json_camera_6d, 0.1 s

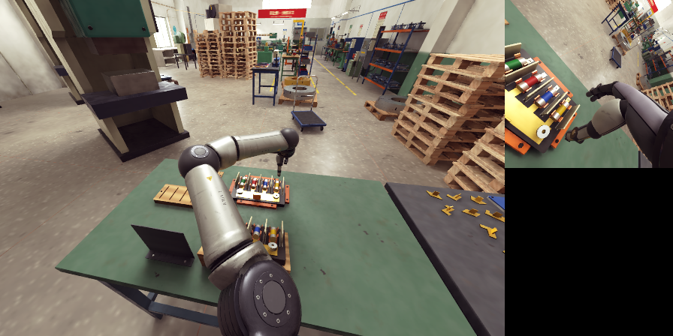R 116 1 718, -2 84 55, 18 -54 82, 70, tips 13 -2 104, 20 80 105, 5 80 106, -8 33 55. Base. Head -80 38. Camera 1456, 0 -79 -62
{"arm": {"position": [0.116, 0.001, 0.718], "rotation": [-0.983, -0.113, 0.141, 0.180, -0.536, 0.825], "gripper": 0.070, "thumb": [0.013, -0.002, 0.104], "index": [0.020, 0.080, 0.105], "middle": [0.005, 0.080, 0.106], "ring": [-0.008, 0.033, 0.055]}, "base": [0.000, 0.000, 0.000], "head": [-1.396, 0.662]}

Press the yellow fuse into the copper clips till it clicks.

{"done": true}
